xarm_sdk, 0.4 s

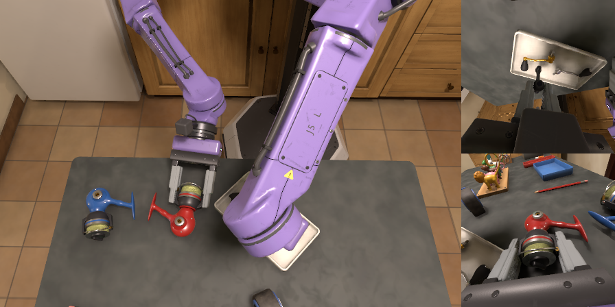R 600 64 23, 81 43 -39, 47 -88 0, 56. L 554 241 98, -39 0 -92, 0 -100 0, 17. Camera 778 302 713, -39 -30 -87, -60 80 0
right.set_servo_cartesian([600.0, 64.4, 23.1, -179.9, -66.9, 27.9])
right.set_gripper_position(509)
left.set_servo_cartesian([553.7, 240.7, 97.8, 180.0, 22.8, -0.2])
left.set_gripper_position(155)

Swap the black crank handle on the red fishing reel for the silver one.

right.set_servo_cartesian([600.2, 64.7, 22.9, -179.9, -67.0, 27.9])
right.set_gripper_position(419)
left.set_servo_cartesian([553.7, 240.0, 81.5, 179.8, 23.6, 0.3])
left.set_gripper_position(0)
